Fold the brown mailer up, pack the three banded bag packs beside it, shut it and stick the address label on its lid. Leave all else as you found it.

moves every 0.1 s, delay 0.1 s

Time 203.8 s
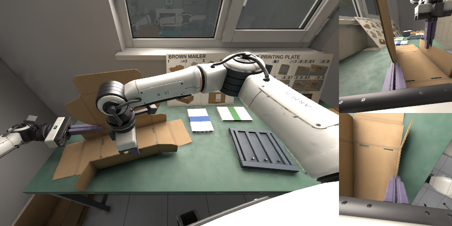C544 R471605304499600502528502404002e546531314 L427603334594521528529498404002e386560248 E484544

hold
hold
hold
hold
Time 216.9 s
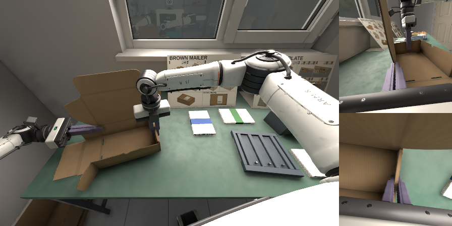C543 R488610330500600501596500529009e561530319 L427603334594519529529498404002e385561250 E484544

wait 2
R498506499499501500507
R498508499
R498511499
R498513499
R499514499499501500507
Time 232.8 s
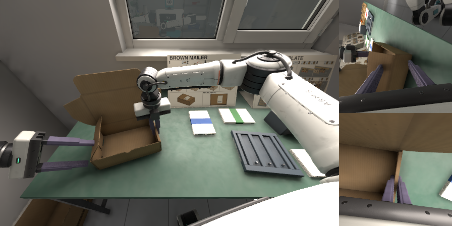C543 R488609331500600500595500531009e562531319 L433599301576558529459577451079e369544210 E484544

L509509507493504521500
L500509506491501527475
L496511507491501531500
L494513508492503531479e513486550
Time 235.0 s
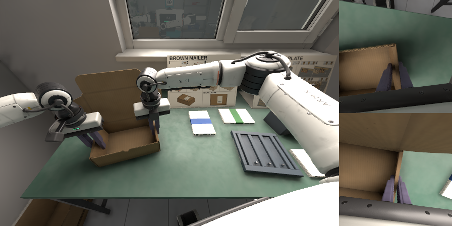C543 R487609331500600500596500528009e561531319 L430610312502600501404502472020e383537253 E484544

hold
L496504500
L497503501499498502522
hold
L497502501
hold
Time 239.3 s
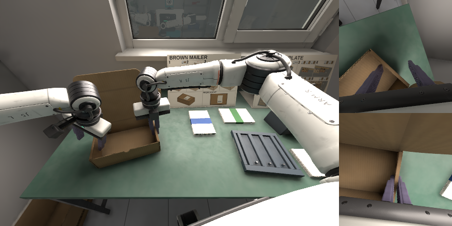C543 R487609331499600500596501529009e561531319 L424602314456589511418455534079e393527265 E484544

L505496506502528515500e508486505
L505499505500526508500e501481497
L503502505497522502500
L500509502497513500500
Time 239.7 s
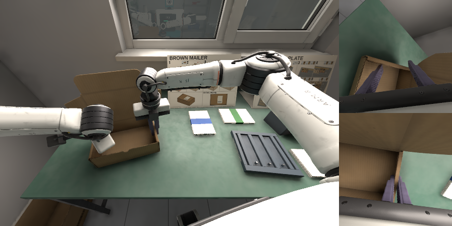C543 R487609331499600500596501529009e561531319 L428601318451579537454440565079e396521265 E484544

L498517500
L498522497
R503503501500499499526 L498523495
L498524495
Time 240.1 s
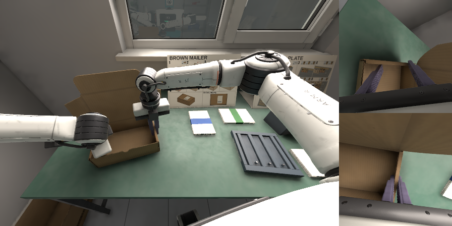C543 R487609331499600500596501529009e560531319 L428604318453578541459439568080e395523266 E484544

hold
hold
R499500501500499500500 L499518495493500496500
L503507498
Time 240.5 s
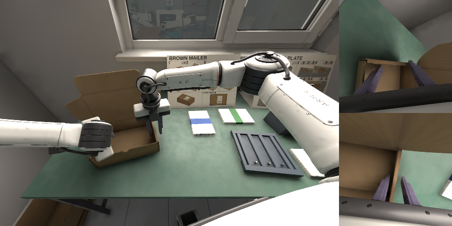C543 R487610331500600500596500529035e560531319 L428605319451575544461435566081e396524267 E484544

R499499502 L507494501
R500490501 L510487502
R500480500 L509484502497498496500
R500476500 L505486495496491491500
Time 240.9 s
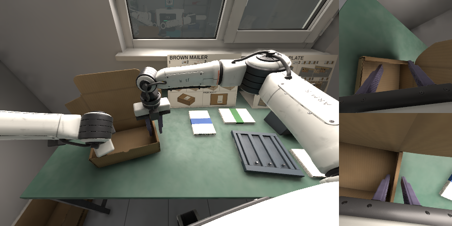C543 R488608331500600500595500530035e561530318 L431601319453578540460440569079e397521267 E484544

R500477500 L502488488494484484500
R500477500 L501489485493481481500
R500478499 L501489485493480481500
R500487500 L501489485493480481500
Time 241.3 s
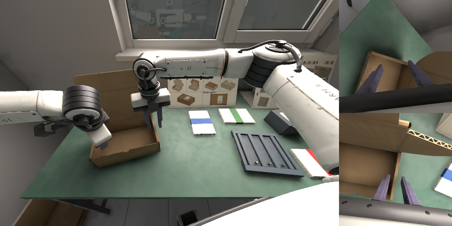C543 R488597331500600500595500530035e562525318 L432596315463590525435456562079e393519262 E484544

L501489486494482483500
L501494492496489490500
L501499497499496497500
L500500500
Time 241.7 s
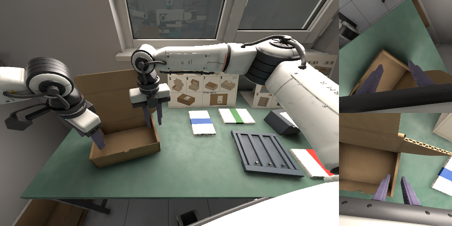C543 R488594331500600500595500530035e562524318 L433591309481598510414479546079e387520256 E484544

R500500500 L500500500500500500500
hold
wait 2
R500499500
hold
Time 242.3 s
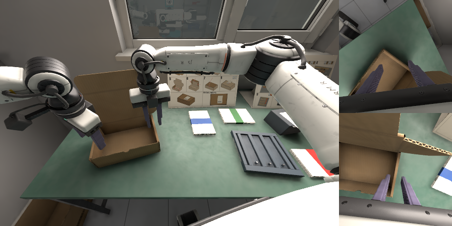C543 R488594331500600500595500530035e562524318 L433591309482598510413479545079e387520256 E484544

hold
hold
R510494502
R522488504500501500540
R538490511500504500540e535494497 L500500500
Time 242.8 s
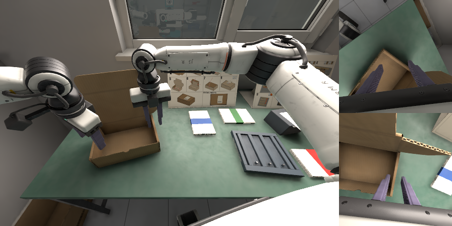C543 R489593331500600500595500530035e563523318 L433591309482598510413479545079e387520256 E484544

R550497517500506500540e546496494
R556501520499508500540
R556502520499508500540
R555508521500508499540
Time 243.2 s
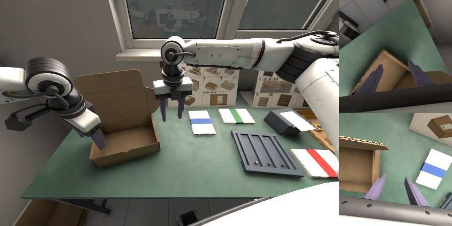C543 R510590338499600500598501522069e582522315 L433592309482598510413479545079e387521256 E484544

R553514523500508499533
R551519523500508499500
R548522523500508499500
R539518519500506500500e519506490
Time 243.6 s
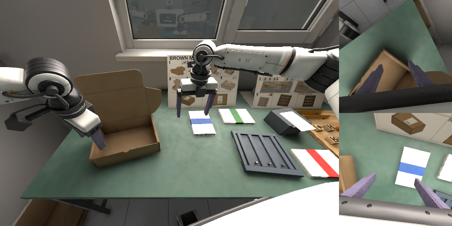C543 R533596347500600500600500509120e598526309 L433592309482598510413479545079e387521256 E484544

R527513513500504500500
R514506507
hold
hold
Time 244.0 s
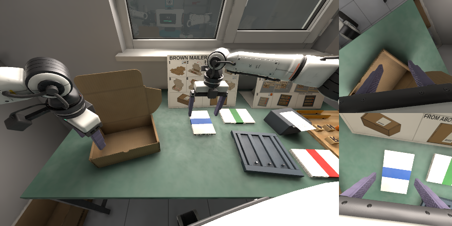C543 R546602353499600499600501503120e604529306 L433591309482598510413479545079e387520256 E484544

hold
hold
R500512500
R500523500
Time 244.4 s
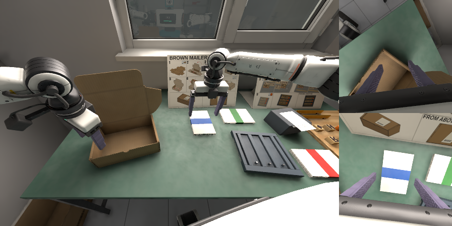C543 R546602353500600500600500503120e604529306 L433591309481598510413479545079e387520256 E484544

R501527500
R501526500501500500481
R500521500
R500515500
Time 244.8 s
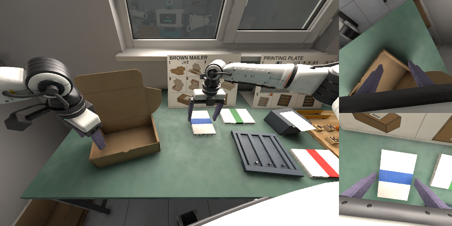C543 R546613353500600500600500503120e604533307 L433591309481598510413479545079e387520256 E484544

R500509500
hold
R501508499499500500500
hold
R501508499499500500490
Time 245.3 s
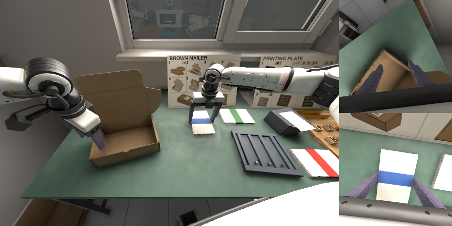C543 R546615354500600501600500503108e604534307 L433592309482598510413479545079e387521256 E484544

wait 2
R499496499 L495491502501498496500
R497482499 L490481502502493492500
R494461498500501500500 L488477501501482489500
R489449495500503500500e497478500 L488477501499471487500
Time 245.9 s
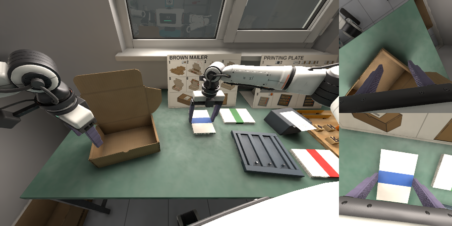C543 R546611353500600500600500503107e604533307 L431587309487599511410484541079e384520252 E484544

R477456489500513500500 L488477501498466487500
R463468482500523500500 L488477501497466488500
R455483478499526500500 L488477501496466489500e495494488
R451493476499527500500 L488478501496466489500
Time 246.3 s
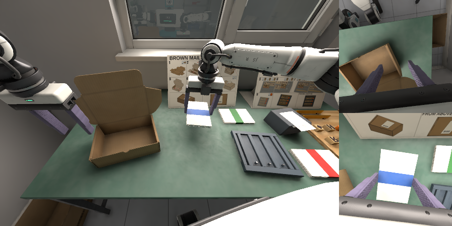C543 R536593349500600501599500483107e600525308 L425577310503600506400503494079e380519246 E484544

R449498475500527500500 L488478501495467490500
R449499474500527501500e464492511 L488477502494467491466
R449500474500527501500e462491509 L488477504493467493500
R450500475500528501500e460492507 L488479507493467494500
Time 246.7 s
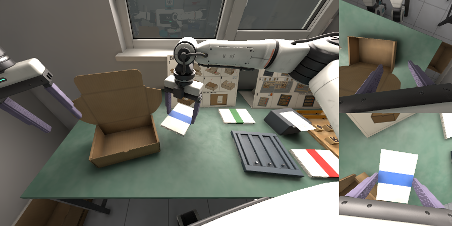C543 R513591338501600500583499445107e584521314 L420567311517599503419515444079e379517242 E484544

R449500476500528501500 L489482512493466495500
R449500477500527501500 L489485517493466497500
R447500480500527501500 L491489521494467498500
R446501485500526501500 L493493523494466499500e511490513
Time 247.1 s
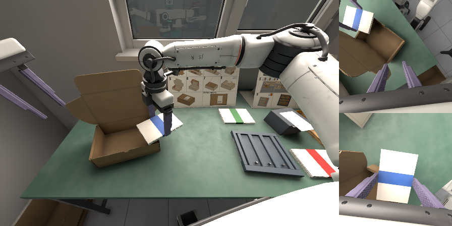C543 R491591327501600500553500415107e565518317 L415558316523597502459512409045e382514245 E484544

R445501491500517501500 L494496525495466500500e513489514
R446501495501508501500 L495497525496467501500
R456501497501503501500 L495498520497473503500
R469501499 L496498514498481505500
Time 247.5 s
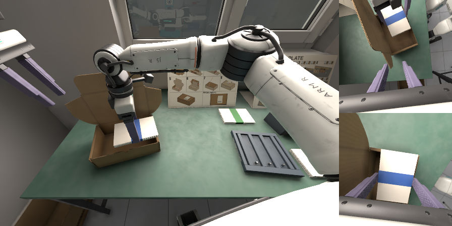C543 R466591322501600499528499404107e540519313 L412555327522597505510503401045e387509251 E484544

R484500500 L499499507499490504500
L500499502
L500500500500500500500
R501500501 L500500500
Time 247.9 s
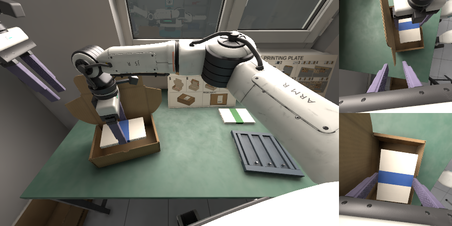C543 R458592321500600500528500404107e532520311 L411555330516599507528502404045e390508254 E484544

hold
hold
hold
R499518503
R498536504
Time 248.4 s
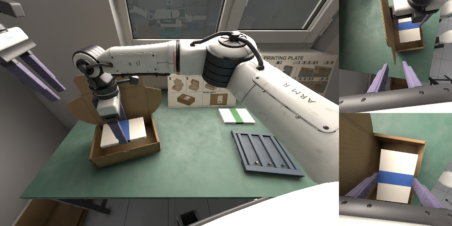C543 R458592322500600500528500404107e532520311 L411555330516598506528502404045e390508254 E484544

R499544503
R499541501
R500533500
R500523500500500500511
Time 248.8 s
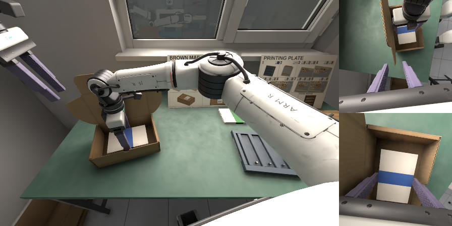C543 R457609323500600500528500404107e531530311 L411555330516598506528502404045e390508254 E484544

R500512500
hold
hold
hold
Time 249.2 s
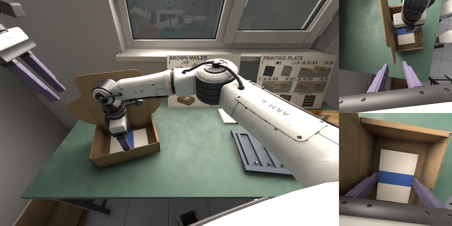C543 R457615323500600500528500404118e530533312 L411555330516598507528502404045e390508254 E484544

hold
hold
hold
R500486500
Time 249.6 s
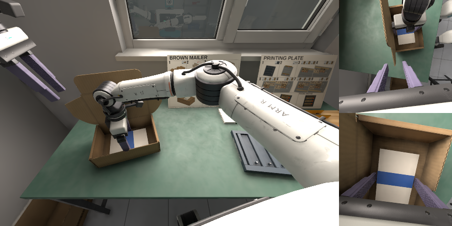C543 R457616323500600500528500404118e530533311 L411555330516598506528502404045e390508254 E484544

R501470499
R503454498
R508446498
R527456499e529470506
